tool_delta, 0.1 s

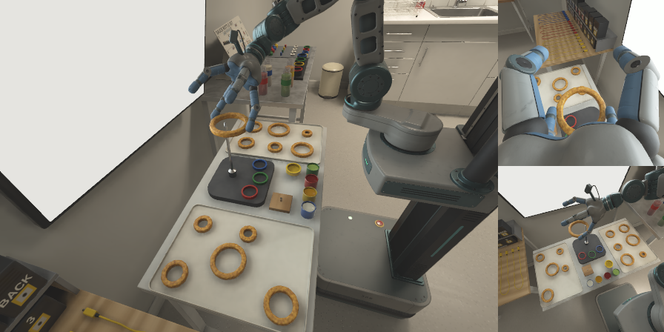R -87 281 541, -51 47 -72, -39 63 68, 153, tips 0 -83 158, 82 0 159, 0 89 157, -90 0 157. Base. Camera 632, -4 67 74, 100 6 0

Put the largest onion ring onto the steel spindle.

R521536480490510507485t500500500i500500500m500494502r506500502 B500500500
